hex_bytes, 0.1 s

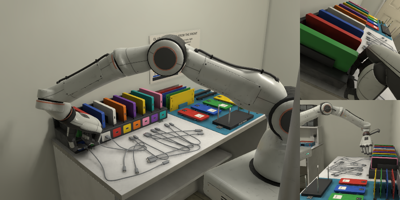R -270 551 991, -14 98 14, 76 2 65, 3, tips 20 49 154, 25 83 157, 10 64 89, -15 61 80, -32 59 73. Base. Camera 572, -1 34 94, 100 2 0

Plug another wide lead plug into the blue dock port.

7F17FE7F2800800800F4F7FD7EA8017F9817801800800800800800800800800800800800800
